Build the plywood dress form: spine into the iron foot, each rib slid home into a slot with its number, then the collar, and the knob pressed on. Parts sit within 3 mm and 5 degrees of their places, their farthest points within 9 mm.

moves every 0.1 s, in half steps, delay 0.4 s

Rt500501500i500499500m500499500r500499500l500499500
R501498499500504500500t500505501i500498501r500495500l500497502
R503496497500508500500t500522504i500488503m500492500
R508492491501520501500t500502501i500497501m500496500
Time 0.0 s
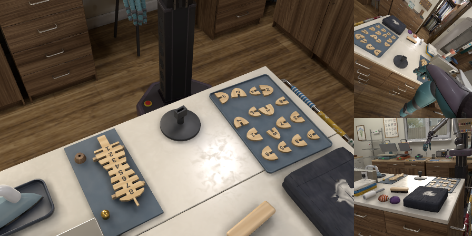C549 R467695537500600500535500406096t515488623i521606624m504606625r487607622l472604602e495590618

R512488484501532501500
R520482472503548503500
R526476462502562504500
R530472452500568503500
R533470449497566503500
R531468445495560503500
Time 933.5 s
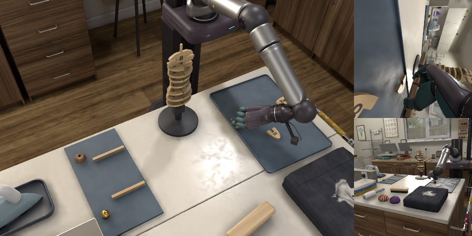C549 R560761472464559572410500456034t515513624i515580626m506544574r490540566l478539560e565689519

Rt500505499i501492498m500500499r500500499
Rt500501500i500497500m499500500r500499500
Rt500505499i500493498m500500499r500500499
Rt501516495i502484494m500500497r500500498l501501498
Rt500501500i500499500m500500501r500501500l501500500
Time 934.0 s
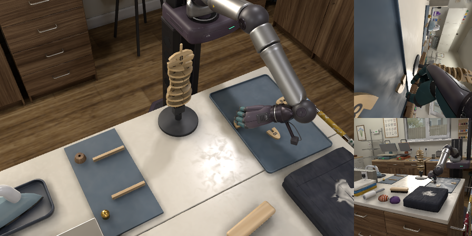C549 R560761472464559572410500456014t515526624i515565626m506544574r490540566l478539560e565689519

Ri499509503r500500501
Ri498511503m500500502
hold
hold
hold
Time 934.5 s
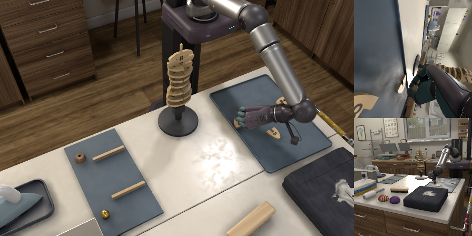C549 R560761472464559572410500456000t516538622i517551622m506544572r490540565l479539558e565689519

hold
R499506501
R497514503
R499524504
R500526506
R507522507
R516516506
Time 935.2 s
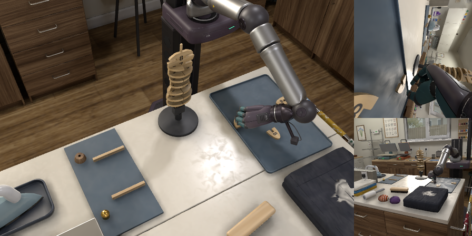C549 R560761472464559572410500456007t515531624i515562625m506544575r490540566l479539560e565689519

R523508507
R529504507
R533502508e523522507
R533500508t500503500i501496499e530520511
R527492508t500507499i501491498m500500497r500500498l500501498e530510514
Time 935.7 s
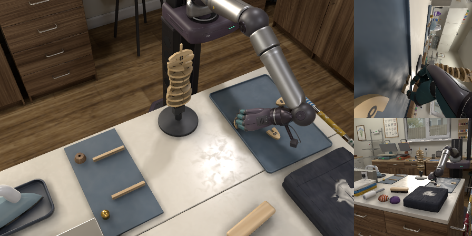C549 R560765473464559572410500456007t515531624i515562625m506544575r490540566l479539560e566692519

R520480507t501511497i502486496r500500497l500500497e529498515
R512472505i502491497m500500497r500500497l501500497e521490513
R504468504t500494502i499507502m500500502r500500502l500500502e519486512
R500478503r500500502l500500502e512492508
Rr500500502e507498504
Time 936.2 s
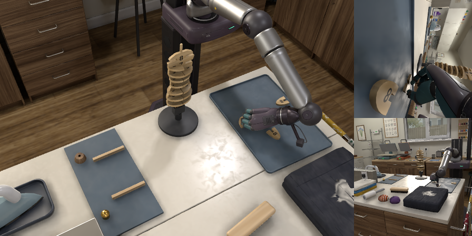C549 R566766474464559572410499456003t515534624i516561625m506544574r490540565l479539559e570695520

Rr500500501l500500501
hold
hold
R499496501500496497500t499489500i499511500
R496494502497492495500t499478500i499523500
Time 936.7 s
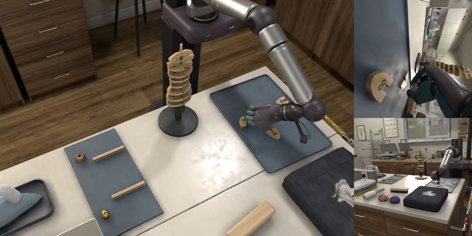C549 R568761474464559572410500456005t515532625i516561625m506544574r490540565l479539559e573693522

R496490502492484488500t500478500i500522500
R494486500489476479500t500486499
R494482500486466471500
R493480499485458463500
R492480500487456461500
R493482502491458465500
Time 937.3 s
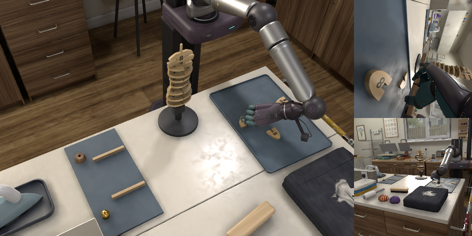C549 R568761474463560571411501454029t515517625i515578626m506544574r490540566l479539560e573689523

R494486500493468478500
R497490497497482492500
R498494493500502508500
R500500492505520521500
R500506492509536532500
